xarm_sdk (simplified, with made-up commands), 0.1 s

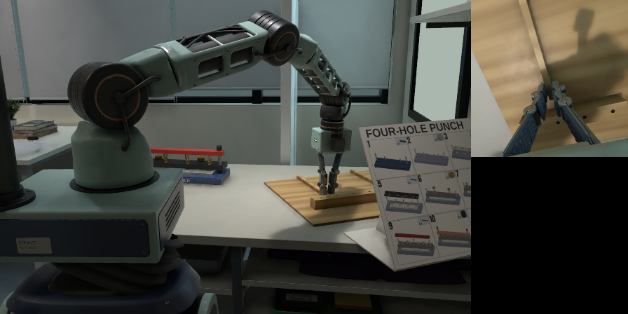R 525 -441 31, 2 4 -100, 32 -95 -3, 12. Base. Camera -665 -251 439, 97 6 -25, 6 -100 -2
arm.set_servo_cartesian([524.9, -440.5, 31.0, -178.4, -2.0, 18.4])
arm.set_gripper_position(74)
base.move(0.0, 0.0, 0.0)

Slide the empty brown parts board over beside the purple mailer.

arm.set_servo_cartesian([534.3, -463.6, 32.0, -179.1, -2.1, 15.9])
arm.set_gripper_position(1)
base.move(0.0, 0.1, 0.0)
